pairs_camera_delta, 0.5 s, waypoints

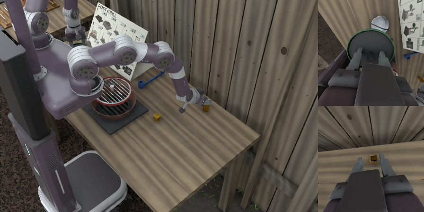R 229 -35 1873, 51 8 86, 72 50 -48, 51. L -417 -295 1932, 1 70 72, 98 -15 13, 50. Base. Camera 1427, 0 -69 -73

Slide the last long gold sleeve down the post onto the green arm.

R: position x=+22 y=+28 z=+42 rotation rx=-0.4 ry=+1.6 rz=+3.1 grip=-40 | L: position x=+41 y=-54 z=-15 rotation rx=+2.5 ry=+1.1 rz=+0.3 | base forward=+0 left=+0 turn_left=+0.0
